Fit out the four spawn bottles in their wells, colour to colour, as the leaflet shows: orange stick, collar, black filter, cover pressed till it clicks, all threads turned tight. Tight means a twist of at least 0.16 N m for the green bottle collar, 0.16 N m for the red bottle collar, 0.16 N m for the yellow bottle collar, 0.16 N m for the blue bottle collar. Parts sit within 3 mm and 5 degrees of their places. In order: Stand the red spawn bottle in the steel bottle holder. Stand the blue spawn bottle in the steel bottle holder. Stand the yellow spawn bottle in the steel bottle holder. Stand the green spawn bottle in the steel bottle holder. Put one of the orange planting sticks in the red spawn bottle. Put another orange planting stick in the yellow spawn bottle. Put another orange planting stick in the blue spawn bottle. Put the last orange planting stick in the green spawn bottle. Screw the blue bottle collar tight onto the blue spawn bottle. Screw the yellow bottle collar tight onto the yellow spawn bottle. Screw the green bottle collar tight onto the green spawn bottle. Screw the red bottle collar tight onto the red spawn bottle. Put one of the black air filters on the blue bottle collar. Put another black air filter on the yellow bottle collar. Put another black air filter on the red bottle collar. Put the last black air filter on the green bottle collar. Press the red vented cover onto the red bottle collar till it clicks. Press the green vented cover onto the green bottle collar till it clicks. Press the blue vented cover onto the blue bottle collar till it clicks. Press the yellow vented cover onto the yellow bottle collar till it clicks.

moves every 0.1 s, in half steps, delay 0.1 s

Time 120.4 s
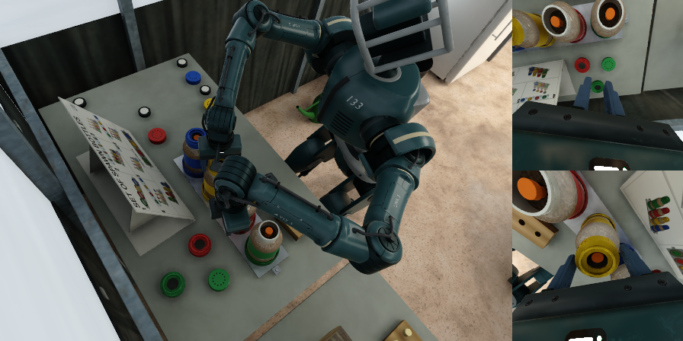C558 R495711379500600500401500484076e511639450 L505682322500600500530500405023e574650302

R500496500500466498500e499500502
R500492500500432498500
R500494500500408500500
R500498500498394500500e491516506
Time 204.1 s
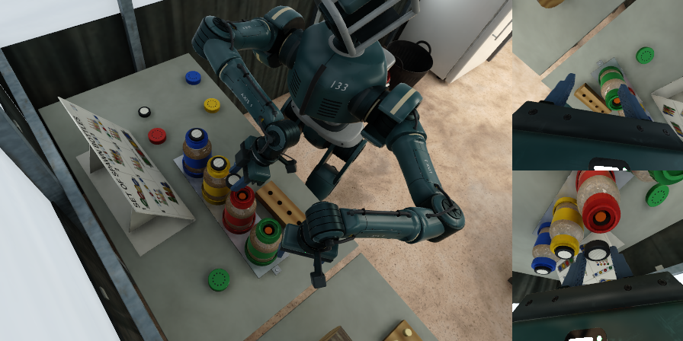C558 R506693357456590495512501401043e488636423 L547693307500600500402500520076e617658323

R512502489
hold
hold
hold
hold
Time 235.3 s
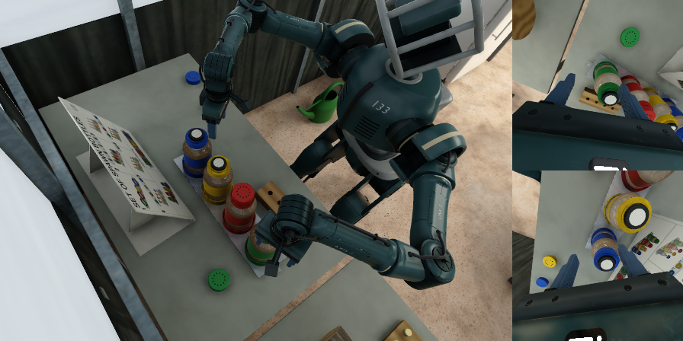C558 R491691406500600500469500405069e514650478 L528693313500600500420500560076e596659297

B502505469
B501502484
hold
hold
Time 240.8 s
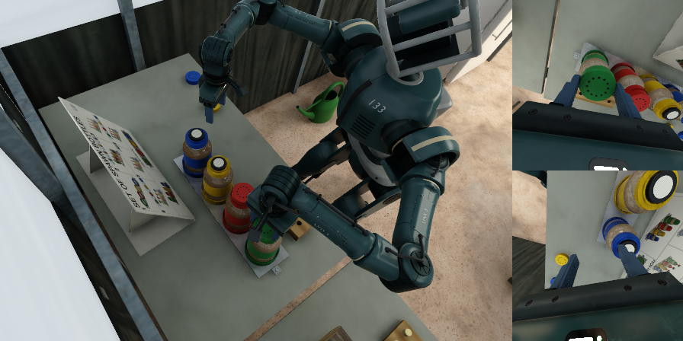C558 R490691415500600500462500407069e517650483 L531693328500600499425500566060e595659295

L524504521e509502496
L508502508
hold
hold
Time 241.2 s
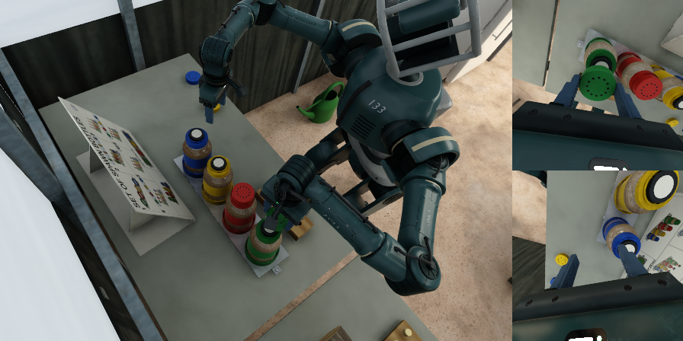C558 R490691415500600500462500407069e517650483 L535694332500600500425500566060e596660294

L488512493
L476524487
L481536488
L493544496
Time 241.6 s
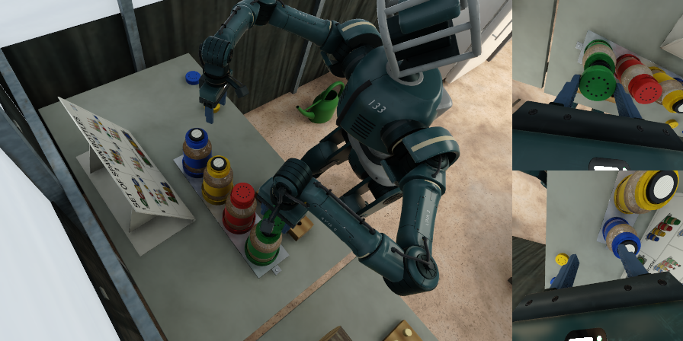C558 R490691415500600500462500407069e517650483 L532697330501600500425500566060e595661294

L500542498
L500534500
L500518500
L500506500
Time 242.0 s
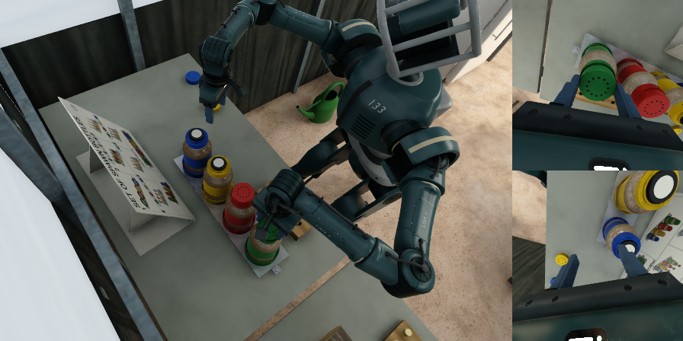C558 R490691415500600500462500407069e517650483 L532705330500600500425500566060e596664294

hold
hold
L500504500
L500510500
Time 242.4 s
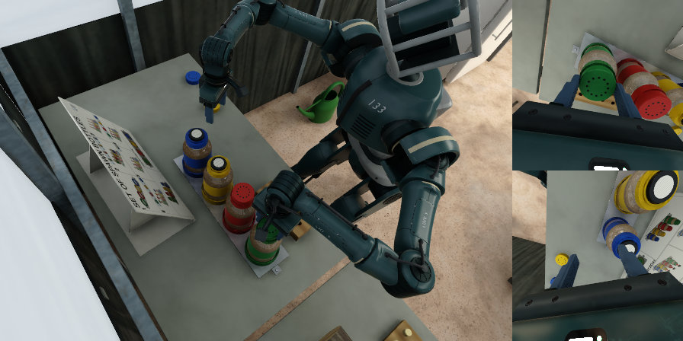C558 R490691415500600500462500407069e517650483 L532705330500600500425500566060e596664294

L500516500
L500520500500500500500
L500522500
L500524500
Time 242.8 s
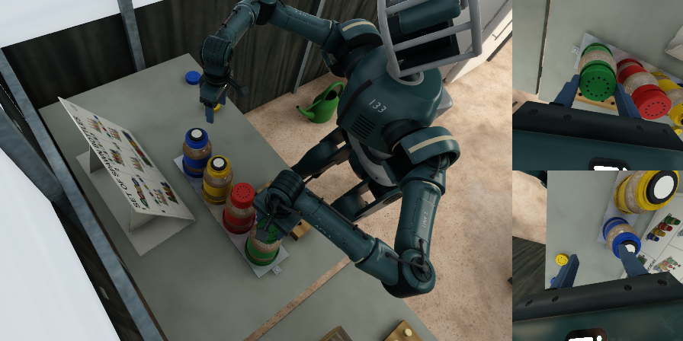C558 R490691415500600500462500407069e517650483 L532705330499600500425500566060e596665294

hold
L500524500
hold
hold
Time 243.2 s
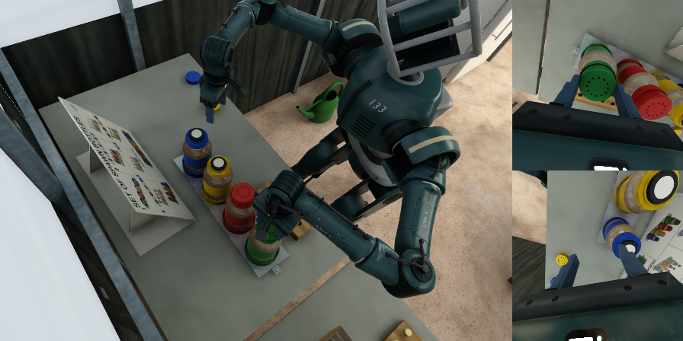C558 R490691415500600500462500407069e517650483 L532705330499600500425500566060e596665294

hold
L500510500
L500498500
L500496500
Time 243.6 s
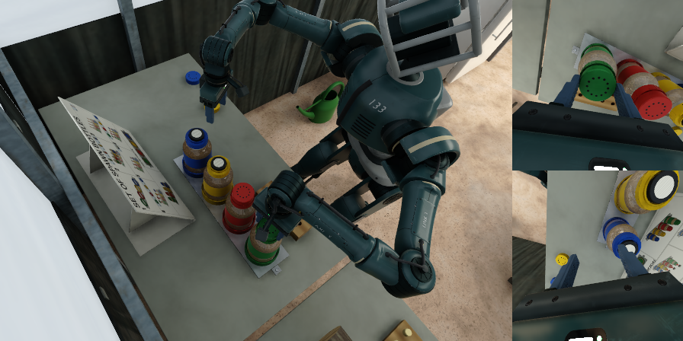C558 R490691415500600500462500407069e517650483 L532705330500600500425500566060e596665294

hold
hold
hold
hold
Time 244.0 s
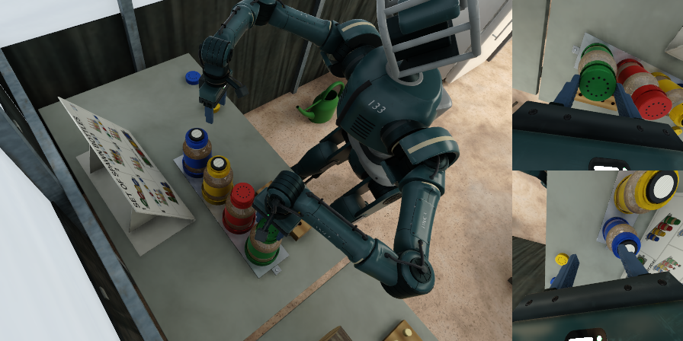C558 R490691415500600500462500407069e517650483 L532705330500600500425500566060e596665294

L500500500
hold
hold
hold
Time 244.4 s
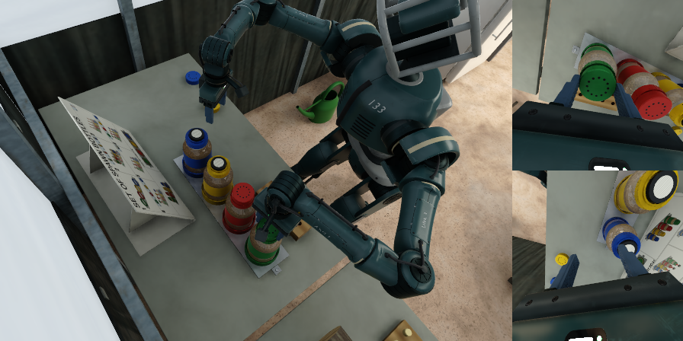C558 R490691415500600500462500407069e517650483 L532705330500600500425500566060e596665294

L500500500500500500510
R499502504 L500496500
R493512522 L500476500
R486522544500500500509 L502456501
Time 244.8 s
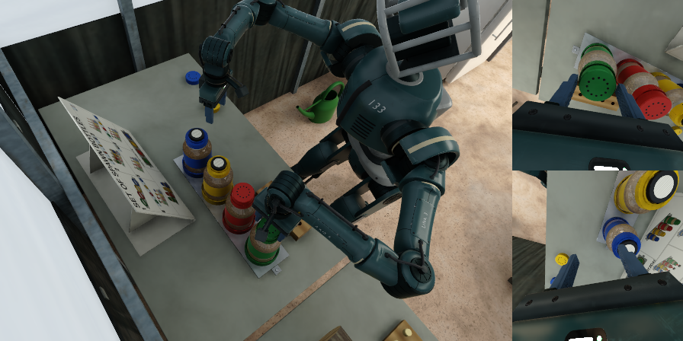C558 R490692415500600500462500407069e517650485 L532705330500600500425500566070e596664294

R477534569 L516448506
R474540582 L531454511
R474544588 L544466512
R472544591e518522566 L544480512
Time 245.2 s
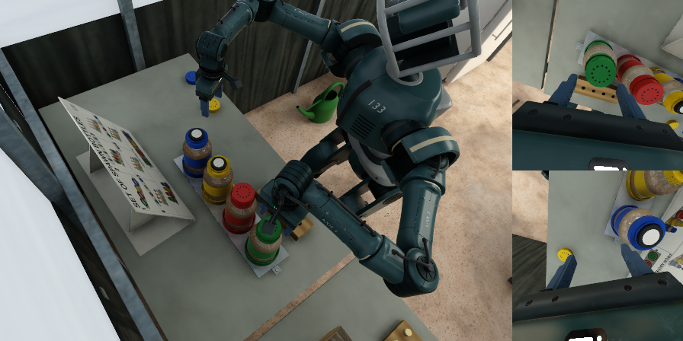C558 R485699431500600500462500407078e519656499 L536694331499600500425499566070e598661293

R472544589e521518561 L529492508
R470542589e521518555
R470544589
R472544589
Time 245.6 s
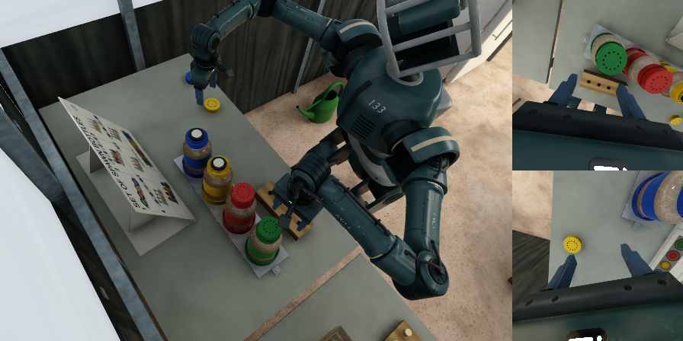C558 R479709451500600500462500407078e524660512 L542692333499600500425500566070e600661292

R472544589
R472544589 L500500500
R472544589
R472544589e521514530
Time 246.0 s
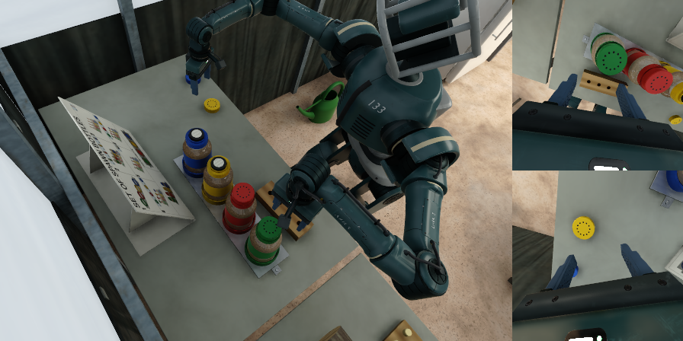C558 R473717468500600500462500407078e528664519 L541692333500600500425500566070e600661292

R472542589e518510524
R472544589e515512519
R471544587e510512514
R473542585
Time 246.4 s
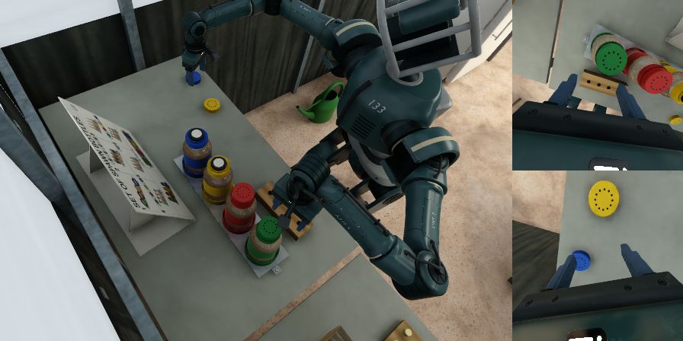C558 R467728490500600500462500407078e533668525 L542693333500600500425500566070e600661292

R476536573
R482528556
R488514529
R496504509
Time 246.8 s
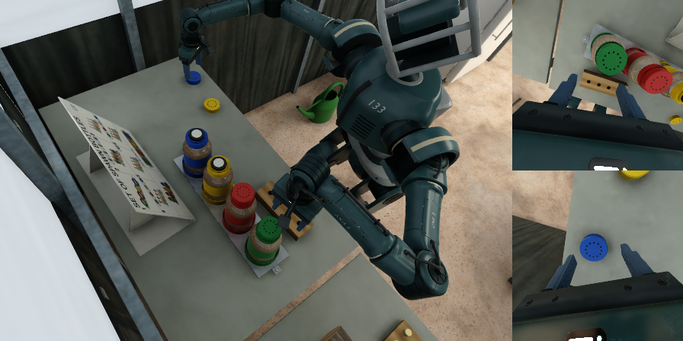C558 R462735504500600500462500407078e533670525 L541692333500600500425500566070e600661292

hold
hold
R500522502
R499544504
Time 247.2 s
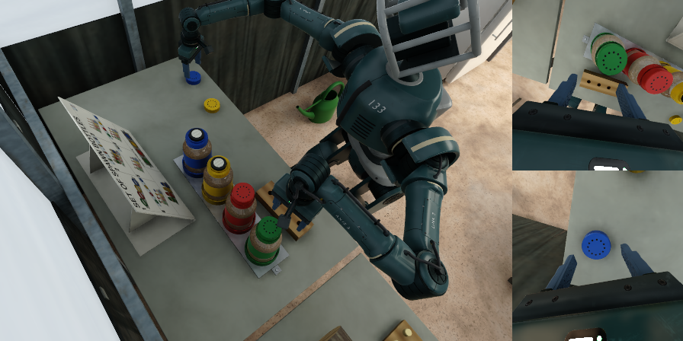C558 R462736505500600500462500407078e533670525 L541692333500600500425500566070e600661292

R499554504500500498500
R500546500
R502526500
hold
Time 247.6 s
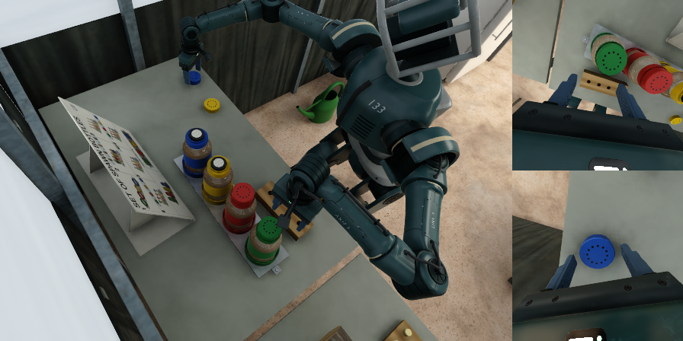C558 R462746506501600500462500407078e532675524 L541692333500600500425500566070e600661292

hold
R500500500500500500466
hold
hold
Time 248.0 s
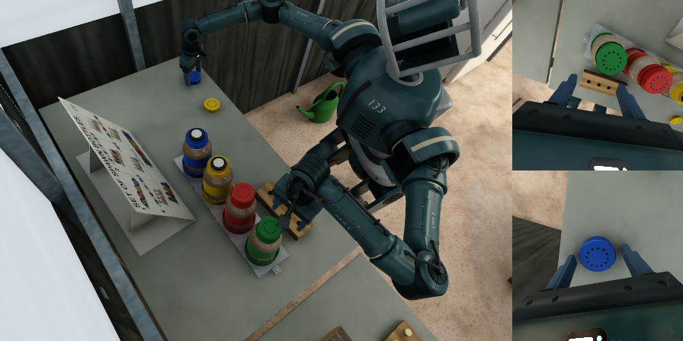C558 R462747506500600500462500407076e532675524 L541692333500600500425500566070e600661292

hold
hold
hold
hold
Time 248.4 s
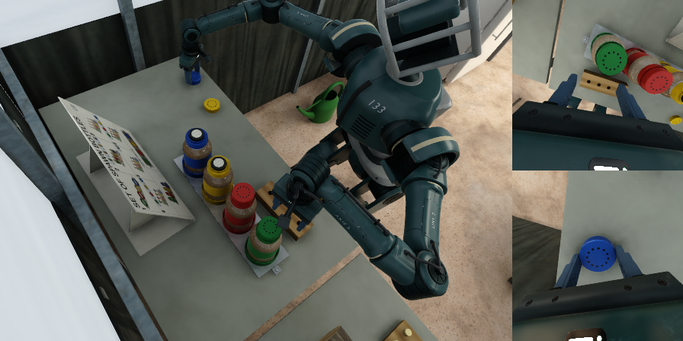C558 R462747506500600500462500407059e532675524 L541692333500600500425500566070e600661292

hold
R500476498
R500452492
R503438469
R507436441e495472495
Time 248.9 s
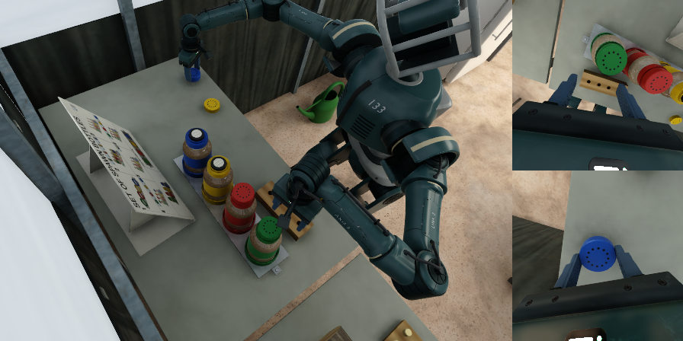C558 R462738503500600500462500408059e533672525 L542692333500600500425500566070e600661292

R508438420e489472486
R510442411e482478477
R511448407500500500500e479482472
R512450405e476484467
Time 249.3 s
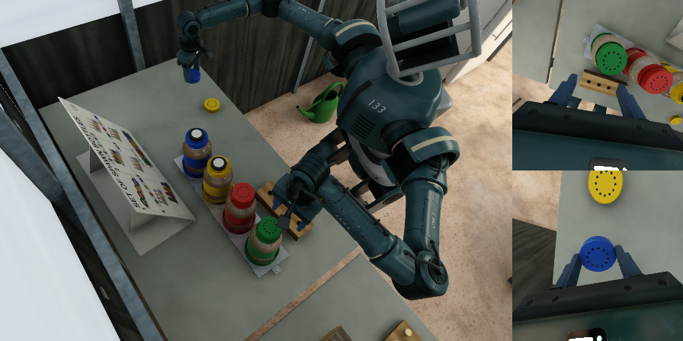C558 R464727487500600500462500407059e530668522 L541692333500600500425500566070e600661292

R512454403500500500500e474484461
R511454401e470480452
R511456401e471478447
R512456403
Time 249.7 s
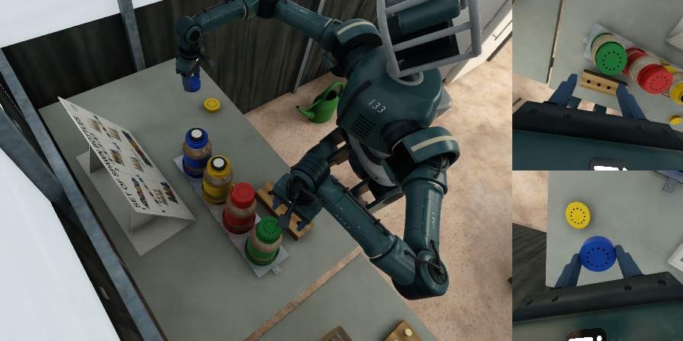C558 R466715462500600500462500407059e523662510 L541692333500600500425500566070e600660292

R512458403
R509458401
R511460401
R511460401e482476424
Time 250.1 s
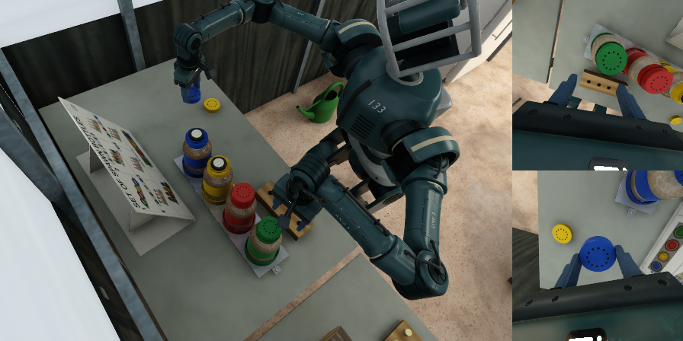C558 R469706441500600500462500407059e518659496 L541692333500600500425500566070e600661292

R511460401e488474423
R511462401e490476416
R511464399
R512468403
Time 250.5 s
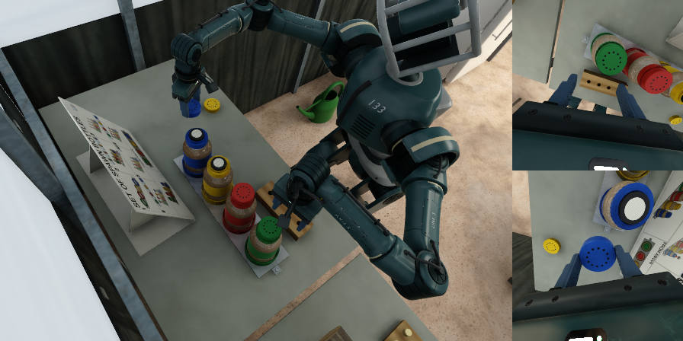C558 R471697419500600500462500408059e516653477 L541692333500600500425500566070e600661292

R511474415
R507480435
R504490464
hold
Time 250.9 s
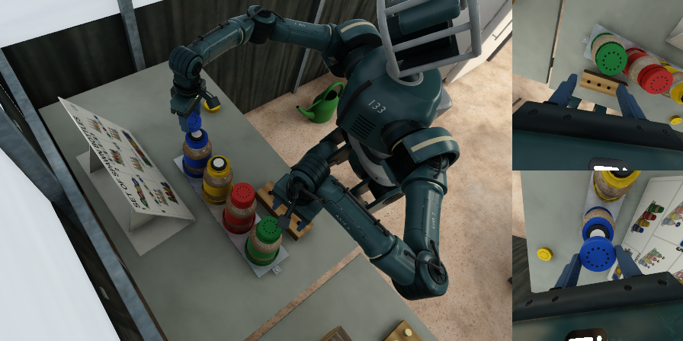C558 R473693404500600500462500407059e517652463 L542692333500600500425500566070e600661292

hold
hold
R513510495
R524520490
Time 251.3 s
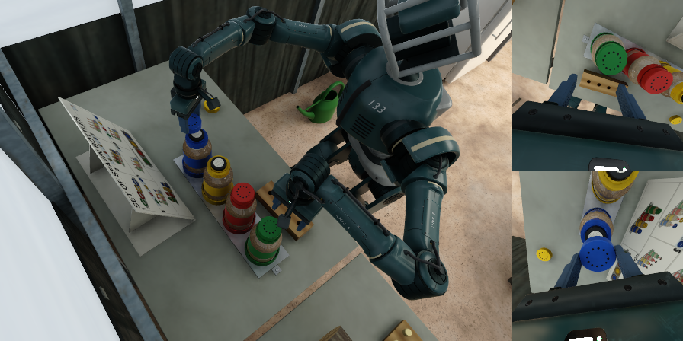C558 R474694404500600500462500407059e517652464 L541692333500600500425500566070e600661292

R519534491
R508542498
R502542501e495514505
R500534500
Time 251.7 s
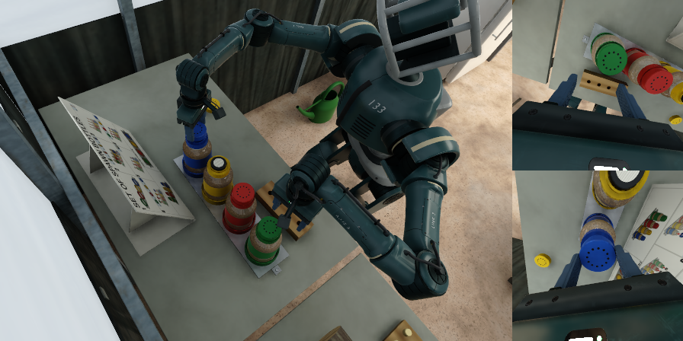C558 R476701403500600500462500407059e516655465 L541692333500600500425500566070e600661292

R501518498
R500506500
hold
hold
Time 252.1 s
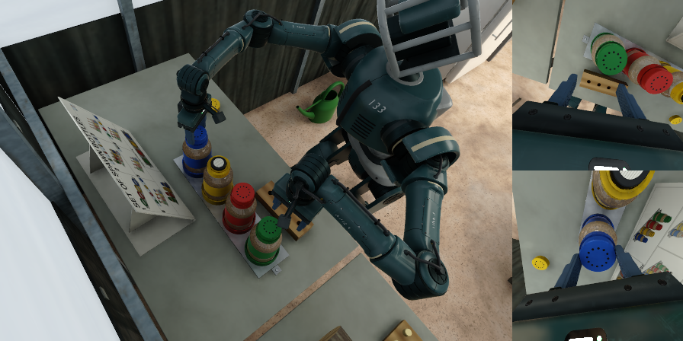C558 R476704403500600500462500407059e516656466 L542692333500600500425500566070e600661292

R500504500
R500510500
R500516500
R500520500
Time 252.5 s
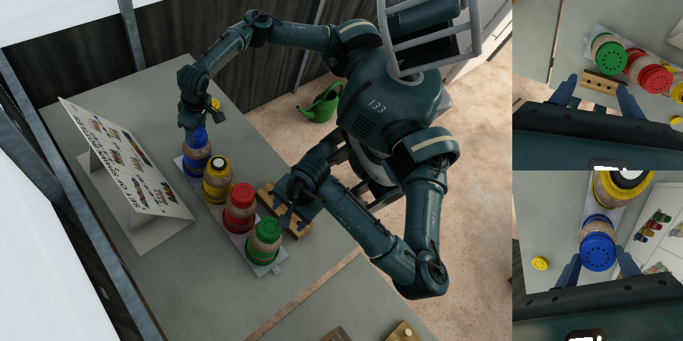C558 R476704403500600500462500408059e516656466 L542692333500600500425500566070e600661292

R500524500
R500524500
R500526500
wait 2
R500510500
R500496500
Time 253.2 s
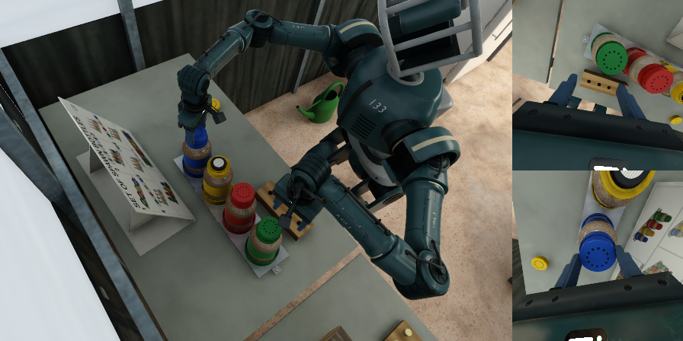C558 R476704403499600500462499408059e515657466 L542692333499600500425500566070e600661292

R500492500
hold
hold
hold
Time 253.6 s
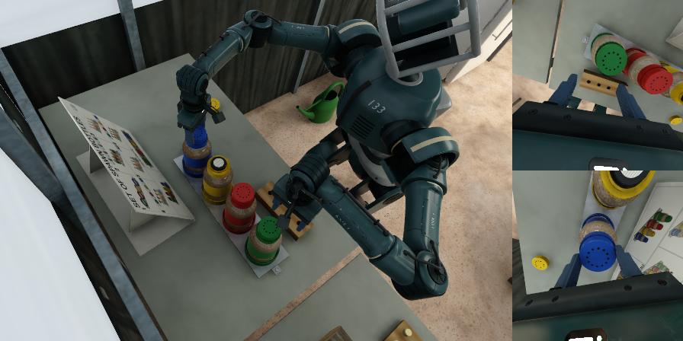C558 R476704403500600500462500407059e516657466 L541692333500600500425500566070e600661292

hold
R500500500
hold
hold
hold
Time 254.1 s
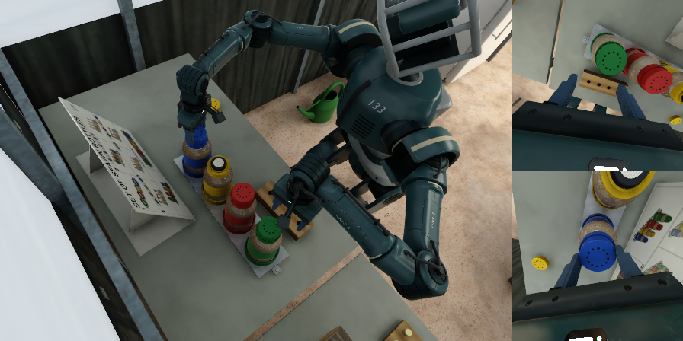C558 R476704403500600500462500407059e515657466 L541692333500600500425500566070e600660292

R500500500
hold
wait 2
R500500500500500500511
hold
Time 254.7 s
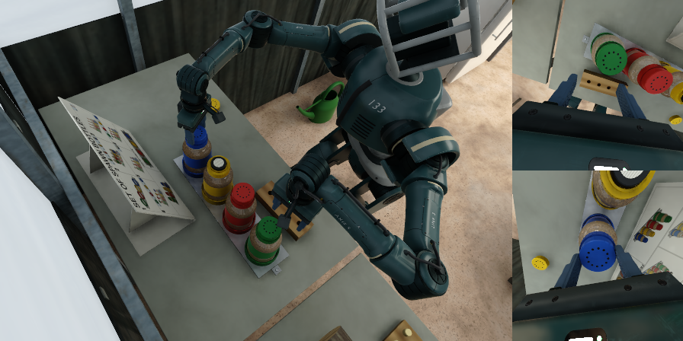C558 R476704403500600500462500407063e515657466 L541692333500600500425500566070e600661292

hold
hold
R500494500
R500472500
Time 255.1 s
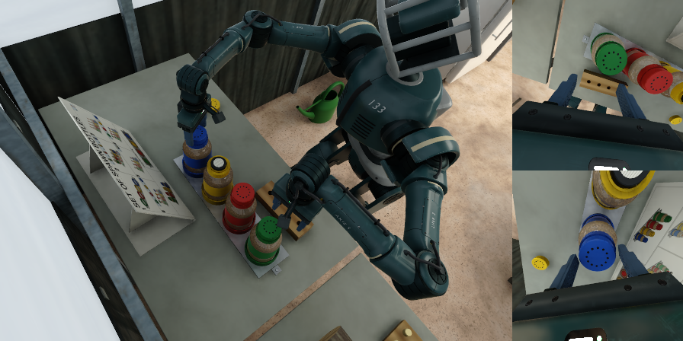C558 R476704403500600500462500407070e516657466 L541692333500600500425500566070e600661292

R501452504
R503454520
R504472544500500500509
R505494575
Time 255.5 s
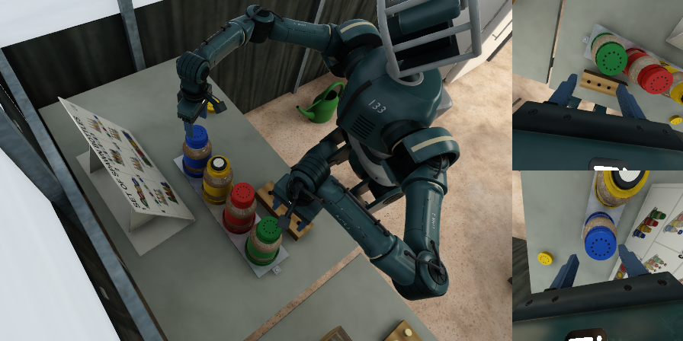C558 R477695406500600500462500407071e516653467 L542692333500600500425500566070e600661292

R508510595e501506598
R509528601e508508603
R509540599e513518598
R510550592
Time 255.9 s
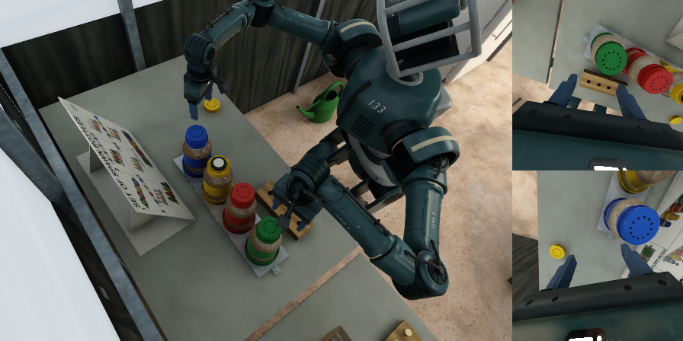C558 R479700428500600500462500407079e517655492 L542692333500600500425500566070e600661292

R509558588
R508562586
R508566584
R507568583
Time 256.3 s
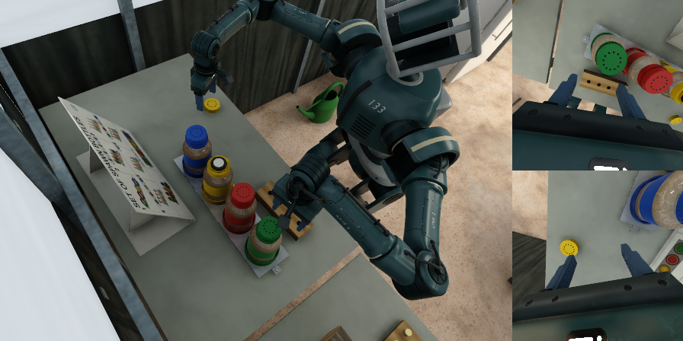C558 R481714448500600500462500407079e523663510 L541692333500600500425500566070e600661292

R509568580
R508570578e536522557
R507568572e534516547
R506560560
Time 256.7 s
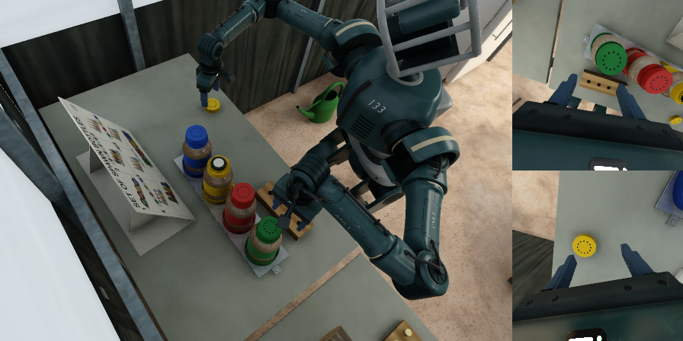C558 R483727463500600500462500407079e529667519 L541692333500600500425500566070e600660292

R504548544
R502526524
hold
hold
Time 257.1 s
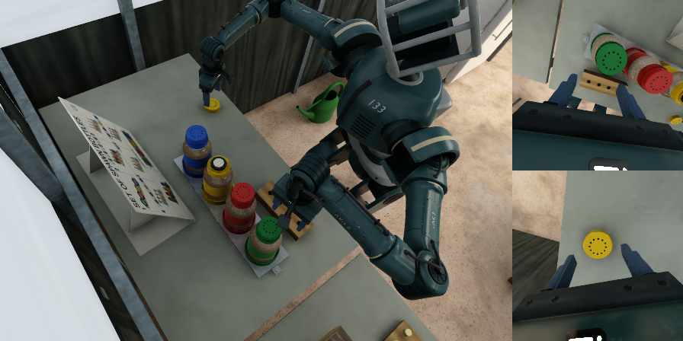C558 R483736471500600500462500407079e533670525 L541692333500600500425500566070e600660292

hold
hold
R500524500
R498548500
R498554500
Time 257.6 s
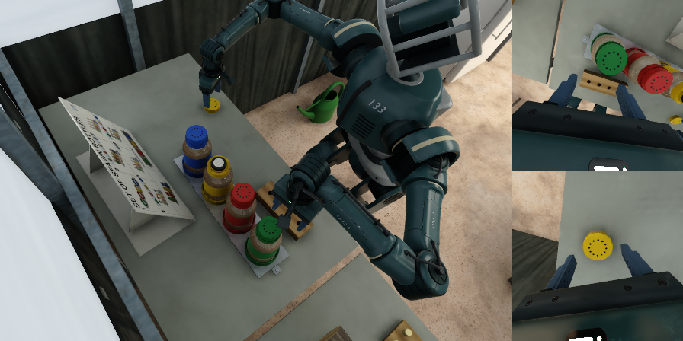C558 R483739471500600500462500407079e533671525 L542692333500600500425500566070e600660292

R500546498
R502526500
R500508500
hold
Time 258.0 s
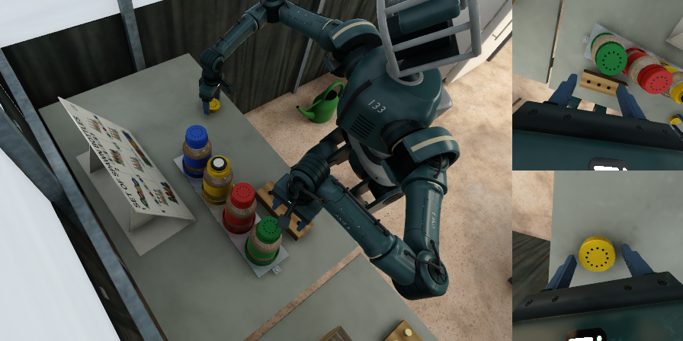C558 R483747471500600500462500407079e532674524 L541692333500600500425500566070e600660292

R500500500500500500466
hold
hold
hold
hold
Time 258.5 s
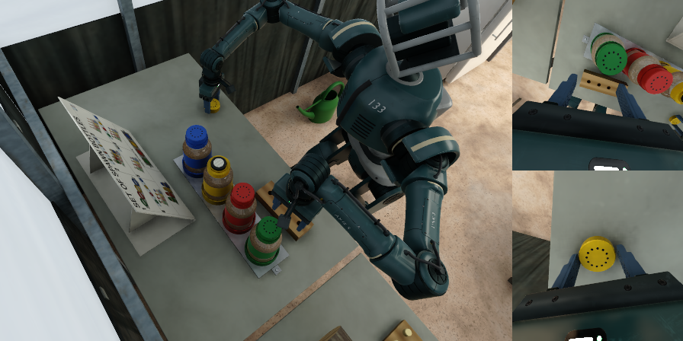C558 R483747471500600500462500407060e532674524 L541692333500600500425500566070e600660292

hold
hold
hold
R500476498
R503452493
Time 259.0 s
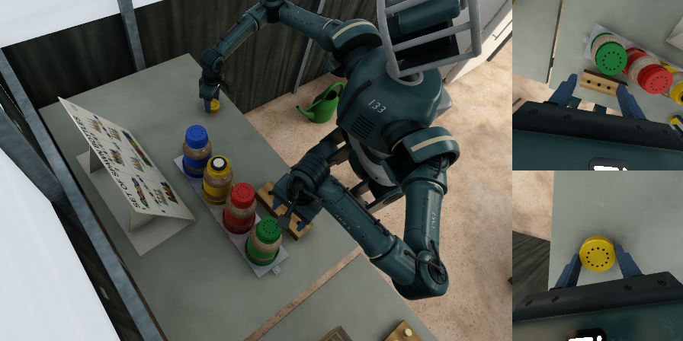C558 R483746471500600500462500407059e532674524 L541692333500600500425500566070e600660292

R511438477
R518432455e487472487
R522432437
R526436428
